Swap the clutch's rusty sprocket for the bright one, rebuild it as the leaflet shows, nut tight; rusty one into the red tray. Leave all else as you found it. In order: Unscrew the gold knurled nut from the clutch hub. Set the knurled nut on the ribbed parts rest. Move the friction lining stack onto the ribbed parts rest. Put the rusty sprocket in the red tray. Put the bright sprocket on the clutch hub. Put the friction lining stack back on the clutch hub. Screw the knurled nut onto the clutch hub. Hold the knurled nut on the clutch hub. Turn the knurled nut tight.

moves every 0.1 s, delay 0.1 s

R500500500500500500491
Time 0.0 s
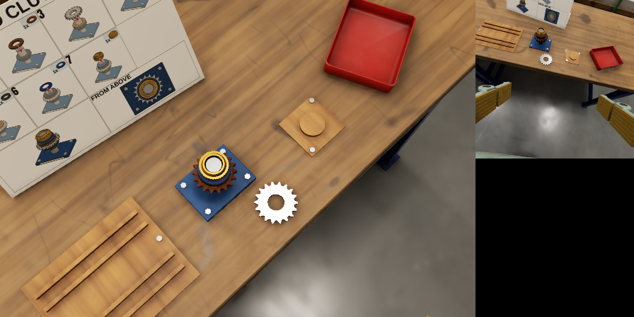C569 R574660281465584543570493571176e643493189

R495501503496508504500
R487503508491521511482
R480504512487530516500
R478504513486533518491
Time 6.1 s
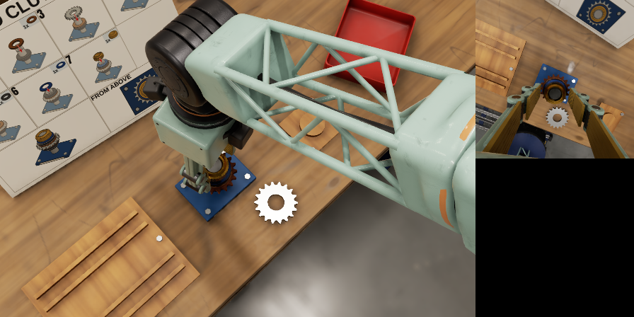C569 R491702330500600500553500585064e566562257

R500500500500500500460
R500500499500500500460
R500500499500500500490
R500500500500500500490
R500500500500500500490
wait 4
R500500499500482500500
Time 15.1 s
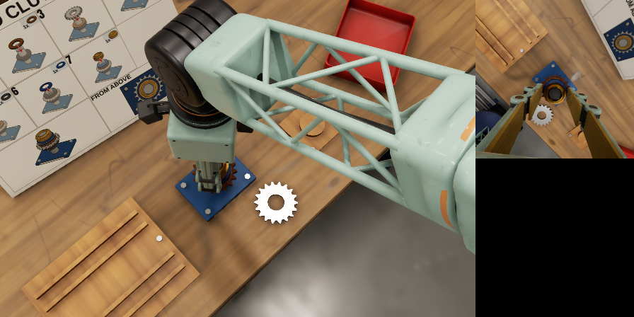C569 R491701330500600500517500598057e566562257

R500500500500533500500
R500500500500516500500
hold
hold
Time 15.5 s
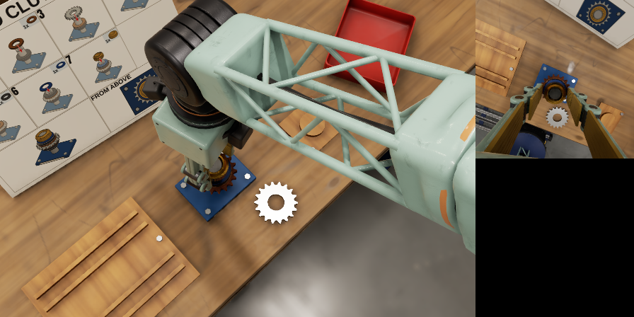C569 R491701330500600500553500585057e566562257

R500500500500500500460
R500500500500500500460
R500500500500500500460
hold
R500500500500500500490
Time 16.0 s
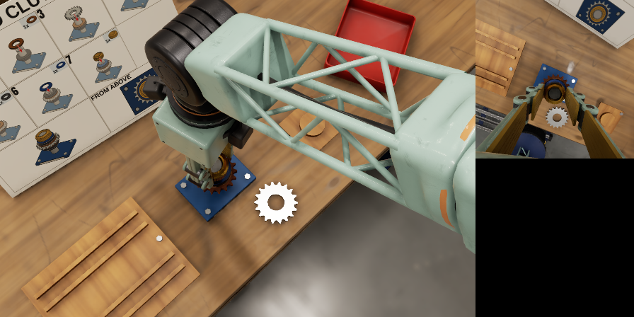C569 R492701330500600500553500585049e566562257

R500500500500499500490
R500500499500500500490
hold
hold
hold
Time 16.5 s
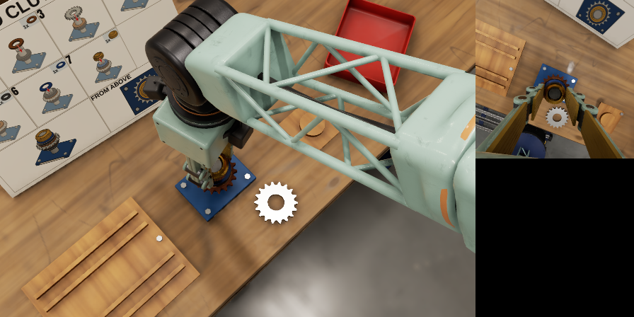C569 R492701330500600500553500585049e566562257

hold
R500500499500482500500
R500500499500465500500
R500500499500459500500
R500500499500459500500
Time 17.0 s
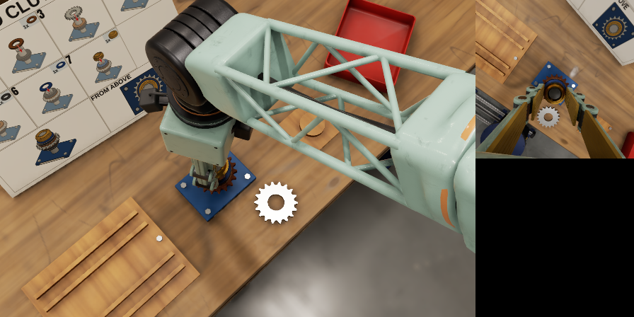C569 R491701330500600500523500597049e566562257

R500500499500459500500
R500500500500459500500
R500500500500459500500
R500500500500459500500
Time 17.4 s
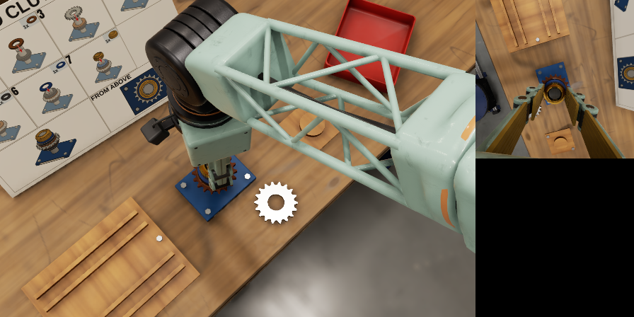C569 R492701330500600500462500592049e566562257

R500500499500459500500
R499500499500459500500
R500500500500460500500
R500500500500460500500
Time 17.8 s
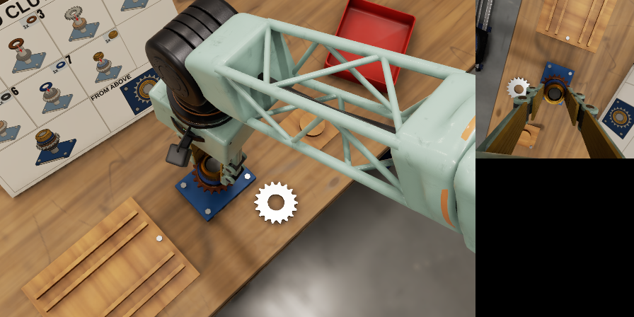C569 R492701330500600500415500553049e566562257

R500500500500459500500
R499500500500459500500
R499500500500460500500
R499500500500460500500
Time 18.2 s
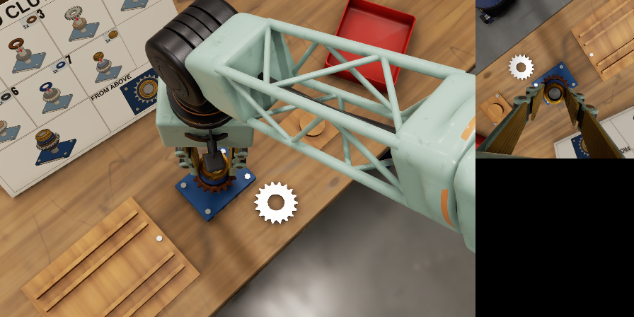C569 R492701330500600500400500494049e566562257

R500500500500459500500
R500500500500459500500
R499500500500459500500
R499500500500460500500
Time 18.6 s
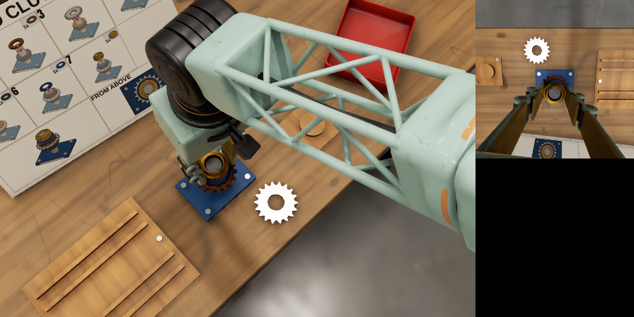C569 R492701330500600500422500437049e566562257

R499500500500460500500
R499500500500459501500
R499500500500459501500
R499500500500460500500
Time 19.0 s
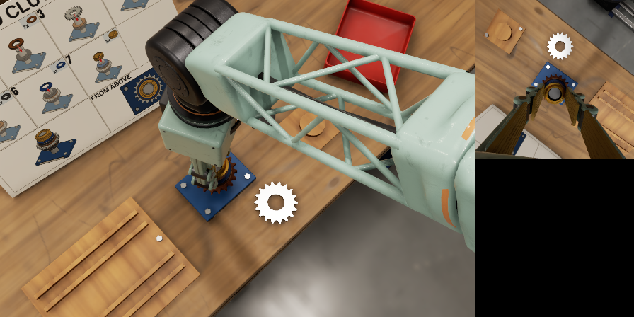C569 R492701330500600500473500404049e566562257

R499500500500460500500
R499500500500459500500
R499500500500459501500
R499500499500459501500
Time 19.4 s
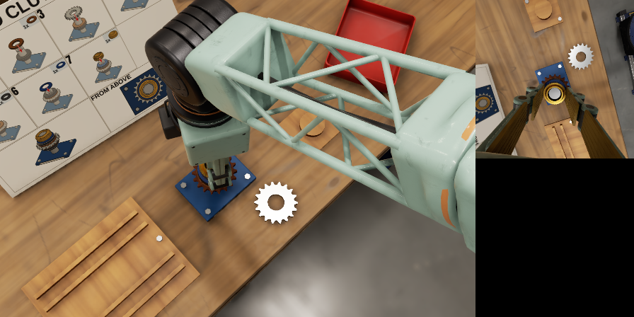C569 R492701330500600500534500406049e566562257

R499500499500460500500
R499500499500460500500
R499500499500459500500
R499500500500459500500
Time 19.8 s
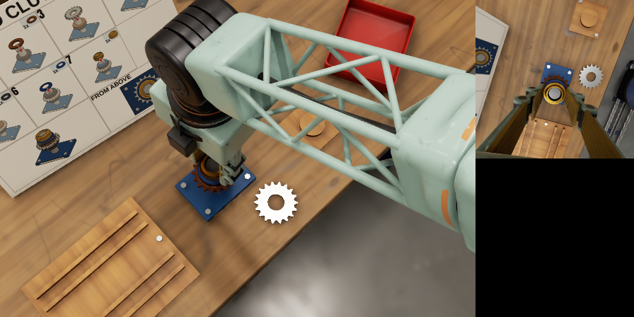C569 R492701330500600500577500436049e566562257

R499500499500459500500
R499500499500460500500
R499500499500460500500
R500500499500459500500
